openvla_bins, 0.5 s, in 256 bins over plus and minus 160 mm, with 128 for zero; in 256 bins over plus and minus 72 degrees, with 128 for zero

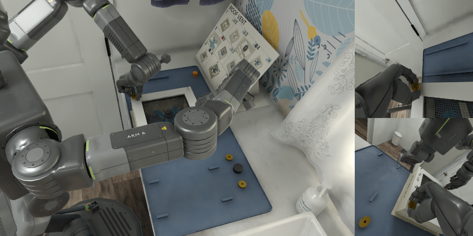R 98 25 945, -2 68 74, -98 14 -15, 17, tips 15 31 124, 24 63 125, 6 63 125, -10 41 65, -21 39 59. L -161 -86 1042, -2 68 73, 70 53 -47, 20, tips 15 -30 125, 24 -64 126, 6 -67 125, -10 -40 66, -21 -40 59. Base. Camera 822, 2 -68 -74

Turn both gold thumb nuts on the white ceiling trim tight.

128 128 128 127 155 156 4 129 134 126 127 125 127 128 125 126 128 128 125 129 128 125 127 128 128 127 154 157 6 129 119 125 127 130 127 128 133 126 128 128 124 128 128 126 128 128 128
